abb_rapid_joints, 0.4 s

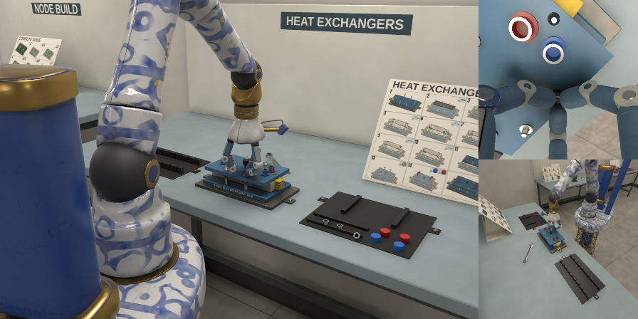R joints 4 22 -14 114 8 45 172, 457 -110 70, 1 0 -100, -97 25 -1, 8, tips 0 -12 132, 9 5 132, -11 6 132. Torso joints 504. Base. Camera -546 -354 496, 91 24 -35, 25 -97 -1
MoveAbsJ [4.1,21.7,-13.8,113.9,7.5,44.6,172.0], vmax, fine, tool0;
g_MoveTo 7.8;
Set_thumb [0.0,-11.9,131.6];
Set_index [9.3,5.5,132.2];
Set_middle [-11.5,6.1,132.0];
Set_torso [503.8];
Set_base [0.0,0.0,0.0];

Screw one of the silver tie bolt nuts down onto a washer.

MoveAbsJ [10.5,21.5,-6.3,113.7,4.0,44.7,137.1], vmax, fine, tool0;
g_MoveTo 12.4;
Set_thumb [0.0,-14.8,131.6];
Set_index [11.3,6.5,132.1];
Set_middle [-13.9,7.3,132.1];
Set_base [-0.1,0.0,0.0];
